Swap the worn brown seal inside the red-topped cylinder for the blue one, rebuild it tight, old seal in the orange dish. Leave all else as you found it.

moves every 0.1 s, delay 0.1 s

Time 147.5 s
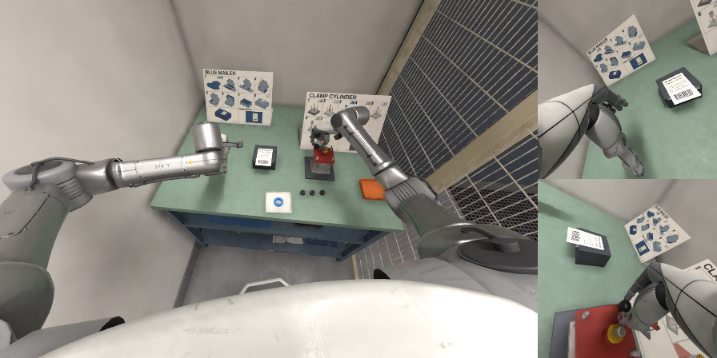C555 R560651412500600499434501575012t516532634i516572636m507548572r489544564e601609310 L459633373500600500518500402104t509510633i525388635m506387635r489387631e387578300

R499499500501558500500i500502500
R499499500501558499500t500498500i500500499m500500502r500500503
R499499500501557498500t500501501i500497500m500499508r500500507
R498498500501558498500t501504500i500495500
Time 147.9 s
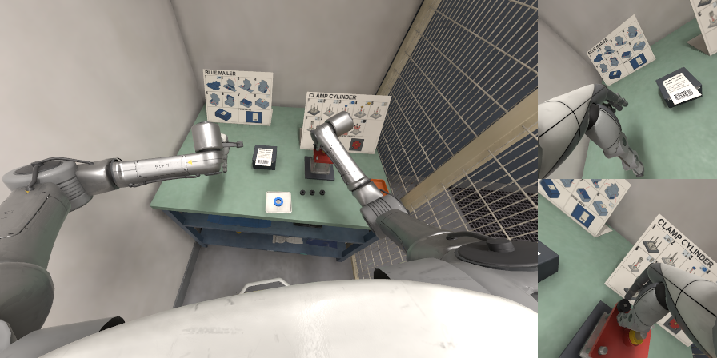C555 R560651412498600499521501598015t515529634i516575635m507547574r489544566e579622306 L459633374500600500518500402104t509510633i525388635m506387635r489387631e387578300

R498497499500556498500m500500505r500500504
R498497499500546498500t500501500i500494500
R499498499500532498500t500505499i500495499m500501500
R500498499500507498500t501513496i502488496m500500497r500500497
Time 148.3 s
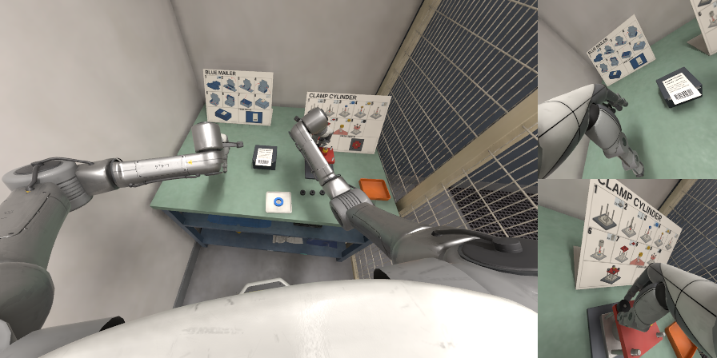C555 R560651412498600500577501564011t515532634i516571636m507547580r489543571e564619312 L459634374500600500518500402104t509510633i525388635m506387635r489387631e388578300

R500498499500483498500t502521493i503481493
R501498499500462499500t502521493i503480493m500500496r500500497e533510486
R501498499500449500500t501520494i503480493m500500497r500500497
R501498499500444500500t502520493m500500497r500500497
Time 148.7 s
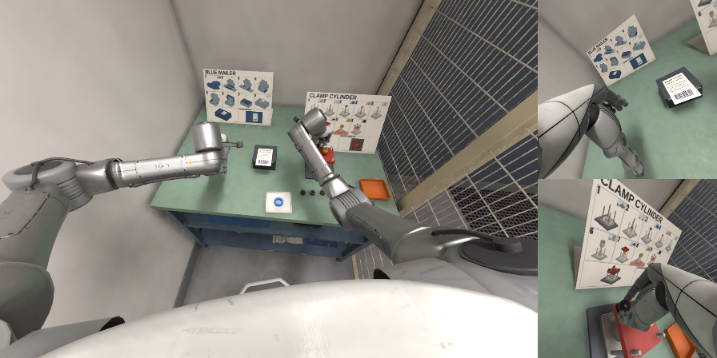C555 R560651412501600499557500582008t516534634i516569635m507547576r489543568e573621308 L459633373500600500518500402104t509510633i525388635m506387635r489387631e388578300

R501498499500443501500t501520494m500500497r500500497e553493491
R500498499500443502500t501520493m500500497r500501497
R500498499500443502500t501520494m500500497r500501497
R500498498500443502500t501520493m500500497r500501497
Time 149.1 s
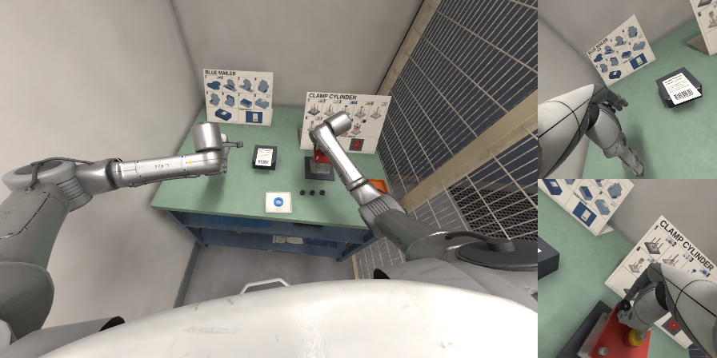C555 R560651413502600499488501599008t516534634i516569635m507547573r489544564e589619306 L459633374500600500518500402104t509510633i525388635m506387635r489387631e387578300

R500498498500445502500t501515495i503484495
R500498499500454502500t500505499i501494499m500500501r500500501
R500497499500467502500t500499500i500501500m500500502
R499497499499482502500
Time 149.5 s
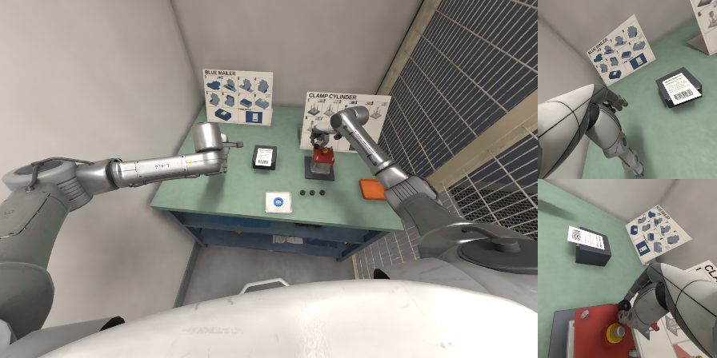C555 R560651413501600500422501563009t516534634i516570635m507547570r489545562e602605313 L458633374500600500518500402104t509510633i525388635m506387635r489387631e387578300

R499498499499494501500t500499500
Ri500501500
Rt500498500i500503500
hold
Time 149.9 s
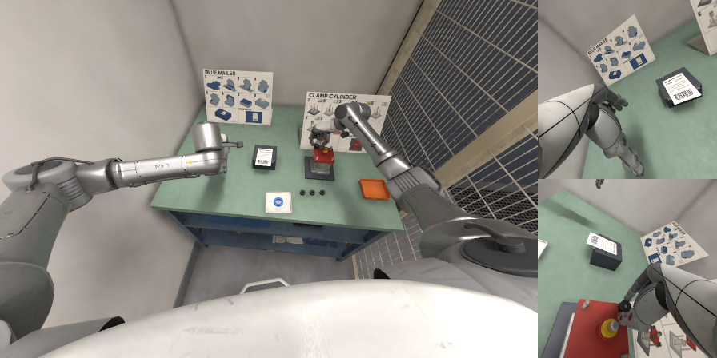C555 R560651413500600500413500550012t515531634i516572635m507547572r489545563e602602317 L459633373500600500518500402104t509510633i525388635m506387635r489387631e387578300

R500498499500502500500i500501500
R500499498500512500500t500498500m500500502r500499504
R500499498500524500500t500498500m499501504r500499506
R499499498500539500500m499501504r500499506e491527480
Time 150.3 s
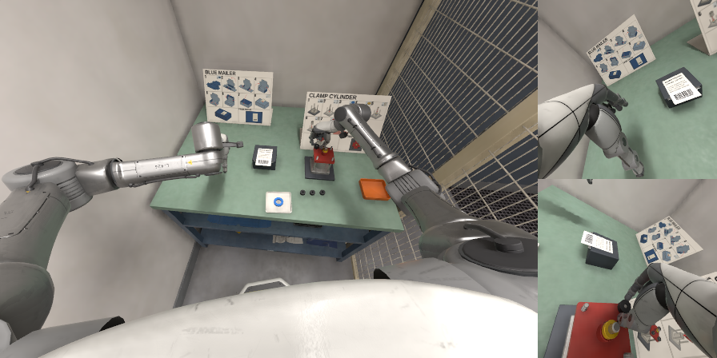C555 R560651412500600499420500560015t515529634i516574635m507547573r489544566e602603315 L459634373500600500518500402104t509510633i525388635m506387635r489387631e387578299

R498499498501550499500t500499500m500501504r500500504
R498499498501556499500t500499500
R498498499501557499500m500500502
R498499500501557499500
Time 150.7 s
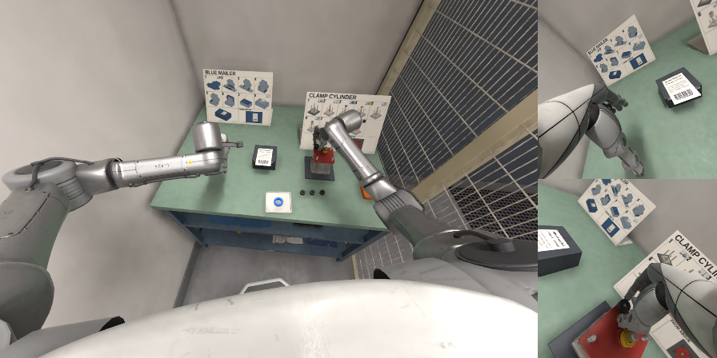C555 R560651412499600499480501598017t515528634i516574635m507548578r489544571e596615307 L459633374500600500518500402104t509510633i525388635m506387635r489387631e387578300

R498500500501557499500t500501500i500499500m500499502
R498500499500557498500t501504500i500495500m500499502
R498499499500556498500
R498498499500546498500t501504500i500495500
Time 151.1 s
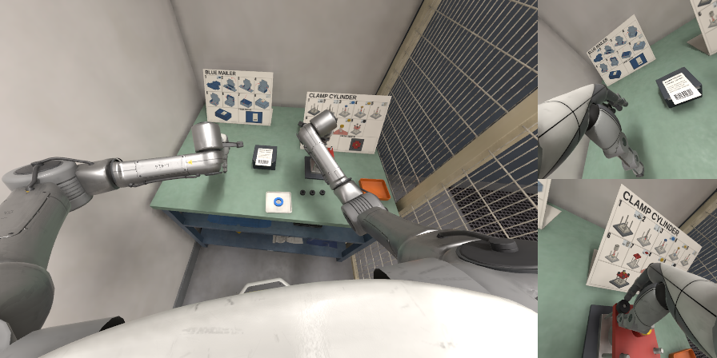C555 R560651413498600500559501581013t515530634i516571635m507547580r489544571e574621308 L459633374500600500518500402104t509510633i525388635m506387635r489387631e388578300

R499498499500532498500t500499500i500499500
R500498498499507498500t500506499i501493498m500500499r500500499
R500499498499482498500t501512497i502487496m500500497r500500497
R501499498500462499500t501516495i502483494m500500496r500500497e534510485
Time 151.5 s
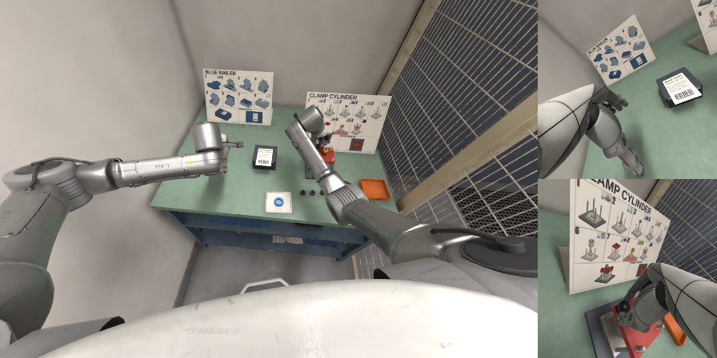C555 R560651412499600500580501560010t515532634i517570635m507547579r489544570e563618313 L459634373500600500518500402104t509510633i525388635m506387635r489387631e388578299

R500499498500449500500t501515496r500500497
R500499498500443500500t501515496i503483495m500500497r500500497
R500499498500442501500t501515496m500500497r500500497
R500499498500443501500t501515496m500500497r500500497
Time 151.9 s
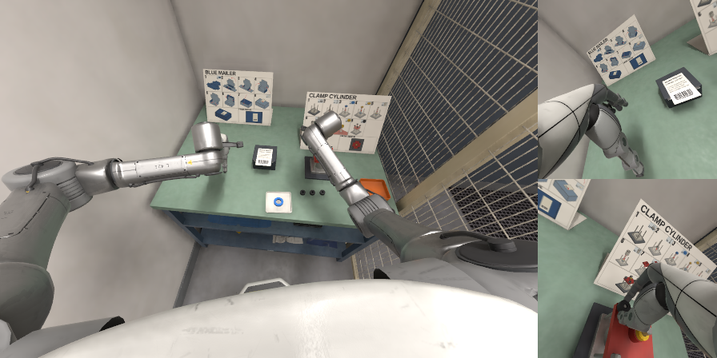C555 R560651413501600499520500598009t516533634i517569635m507547575r489544566e579621306 L459633374500600500518500402104t509510633i525388635m506387635r489387631e387578300

R500499498500442501500t501514496m500500497r500501497
R500499498499442502500t501514495m500500497r500501497
R500499498499445502500t501511497i502487496
R500499498500455502500t500504499i500495499m500500501r500499501
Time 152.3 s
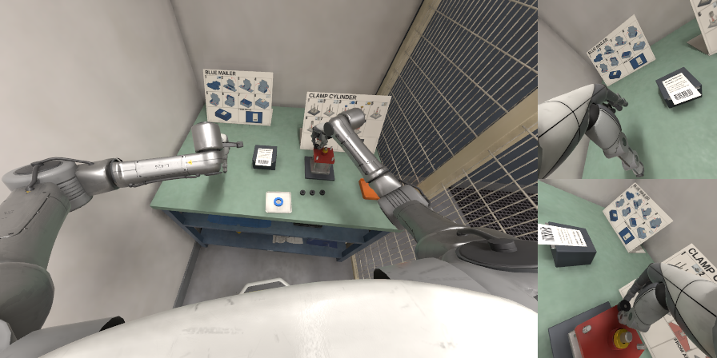C555 R560651413502600500440501580009t516533633i517569635m507547571r489545562e599612309 L459633374500600500518500402104t509510633i525388635m506387635r489387631e387578300

R500498498500469502500t500500501i500501500m500500502r500499502
R499498498499493502500t500499500
R499499498499517501500i501500500
R499499498500538500500t500499500i500501500
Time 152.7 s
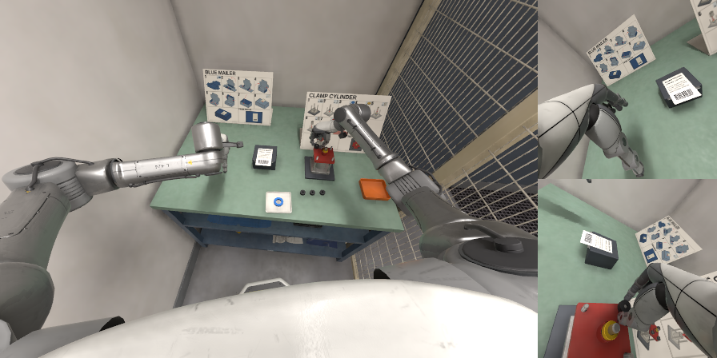C555 R560651412500600499423501564011t515532634i517571636m507547573r489544564e603604313 L459634373500600500518500402104t509510633i525388635m506387635r489387631e387578299

R499499499500550500500t500497500i500503500e481532479
R499499499501556500500
R498499499501557499500
R498498500501558499500t500499500m500500503r500500503
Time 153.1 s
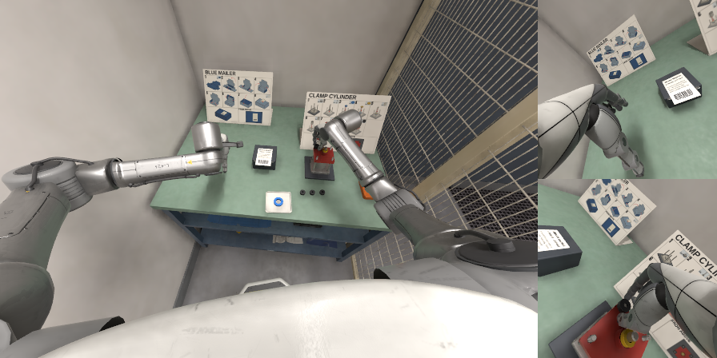C555 R560651412499600499490501599016t515529634i517574636m507547573r489544564e592618306 L459633374500600500518500402104t509510633i525388635m506387635r489387631e387578300

R498498500501558499500t500502500i499498499m499500508r500500508
R498499500501558498500t501504501i500494500
R498499499500555497500t501504500i500495500
R498498499500545498500t500499500i500496500
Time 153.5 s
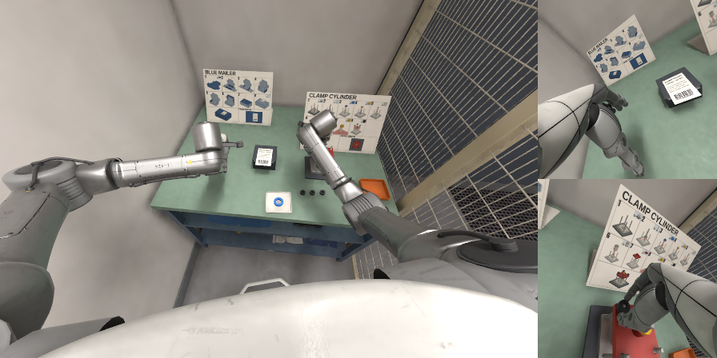C555 R560651413498600500559501581012t515530635i517571636m506547580r489544571e575621308 L459633374500600500518500402104t509510633i525388635m506387635r489387631e388578300

R499498499500531498500t500504499i500497499
R500498499500507498500t501511497i501490497m500500497r500500498e495493508
R500498498500483499500t502518495i502485495r500500497
R501499498499462499500t501518495i502483495m500500496r500500497
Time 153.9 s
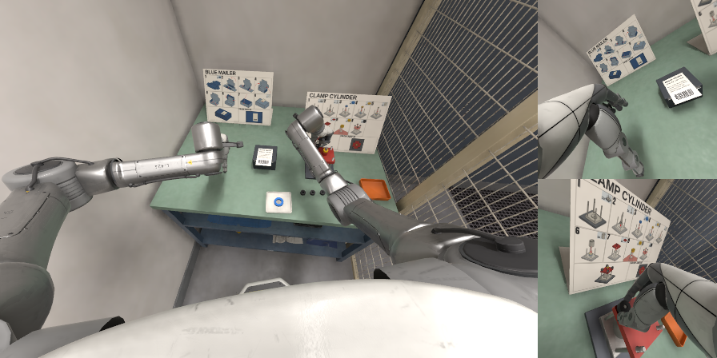C555 R560651412500600500580500560010t516532634i517569635m506547579r489544570e564618313 L459634373500600500518500402104t509510633i525388635m506387635r489387631e388578299

R501498498500449500500t501516495m500500497r500500497
R500498498500443500500t501516495m500500497r500500497e552501485
R500499499500442501500t501515495m500500497r500500497
R500499499500442501500t501515495m500500497r500500497
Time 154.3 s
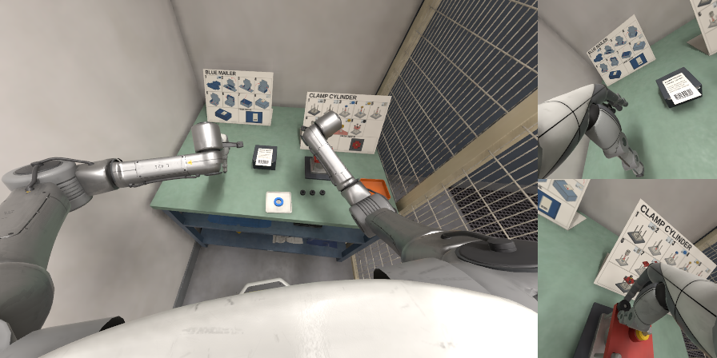C555 R560651413501600499519500598009t516534634i516570635m507547575r489544566e580621307 L459633374500600500518500402104t509510633i525388635m506387635r489387631e387578300

R500498498500443502500t501515496m500500497r500501497
R500499498500443502500t501515496i503483494m500500497r500501497
R500499499500444502500t500511497i502487496
R500498499500454502500t500504499i501496499m500500501r500499501
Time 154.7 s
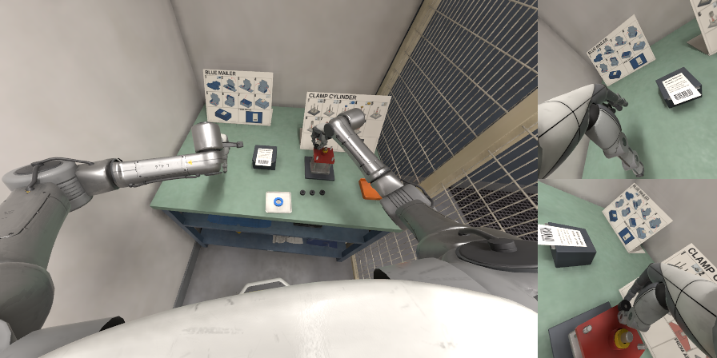C555 R560651413502600500440501580009t516534634i516570635m507547571r489545562e600611309 L459634374500600500518500402104t509510633i525388635m506387635r489387631e387578300

R500498499499469502500t500500499i500501501m500500502r500499502
R500498499499494501500i500501500
R499498499500517501500t500499500
R499498498500538500500i500500499e493526481
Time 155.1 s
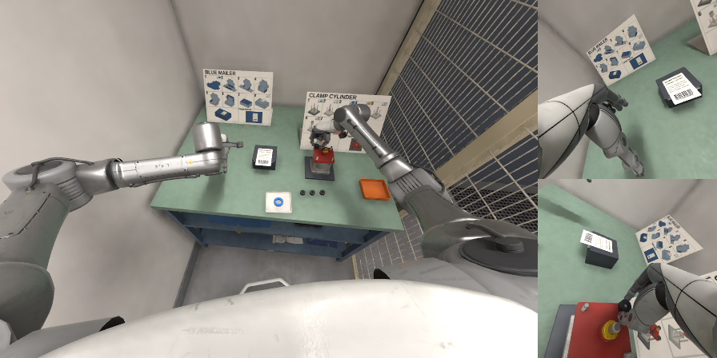C555 R560651412501600499420501560011t516532633i516572636m507547572r489544564e604602315 L459634373500600500518500402104t509510633i525388635m506387635r489387631e387578299

R499498498500550500500t500497500i500503500
R498498498501556500500
R498498500502557499500
R498499500501557499500m500500502r500500502
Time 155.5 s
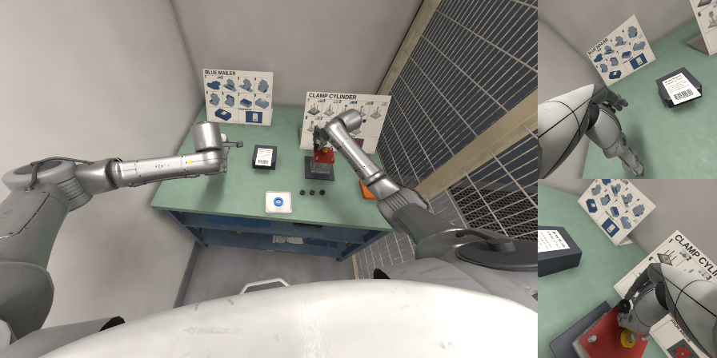C555 R560650412499600499480501598015t515529633i516574635m507547573r489544564e598613307 L458633374500600500518500402104t509510633i525388635m506387635r489387631e387577300

R498499500500558499500t500499501i500498500m500500508r500500507
R499499500500558498500t500502501i500495500
R498499499500555497500i500495500
R498498499500545497500t501504500i500495500
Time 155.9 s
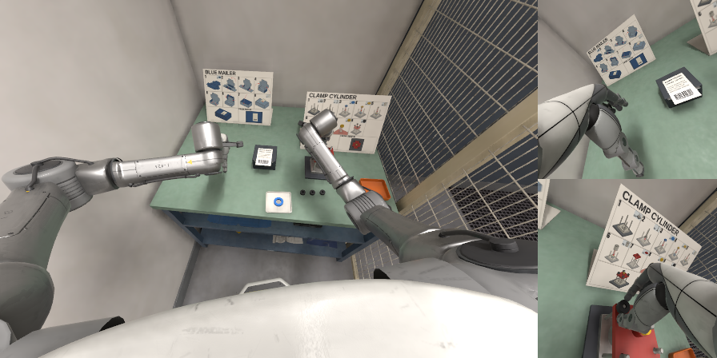C555 R560651413498600500559502581014t515530634i517572636m507547580r489544571e577620308 L459633374500600500518500402104t509510633i525388635m506387635r489387631e388577300

R499498499500531498500t500501500i500499500
R500498498500507498500t501507498i501493498m500500499r500500499
R500498498500483499500t501513496i502487496m500500496r500500497
R501499498500462499500t501516495i502483494r500500497e534508485
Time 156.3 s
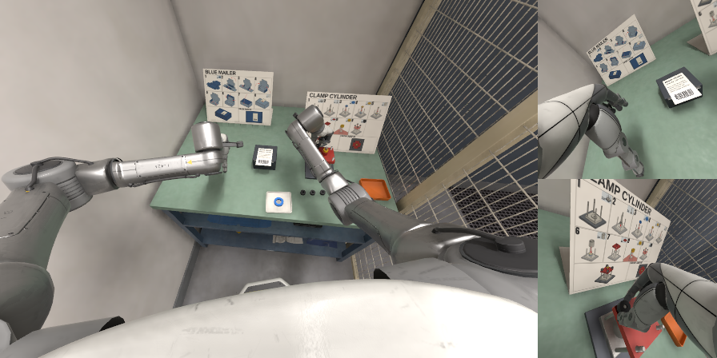C555 R560651412500600500580500560010t516532634i517570636m507547580r489544570e565617313 L459633373500600500518500402104t509510633i525388635m506387635r489387631e388577299

R500499498500449500500t501515496m500500497r500500497
R500499498500444500500t501515496i503483495m500500497r500500497
R500499498500442501500t501515496m500500497r500500497
R500499498500442501500t501515496m500500497r500500497
